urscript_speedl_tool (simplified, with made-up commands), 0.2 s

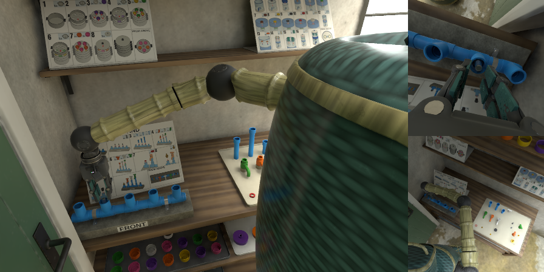R -398 581 639, -1 100 1, -97 -1 -23, 30. Base. Camera 722, -2 48 88, 100 4 0

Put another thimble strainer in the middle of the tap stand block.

speedl(in_tool([-0.026, -0.115, -0.041, 0.00, 0.00, 0.00]), a=5)
rq_move(187)
set_base([0.000, 0.000, 0.00])
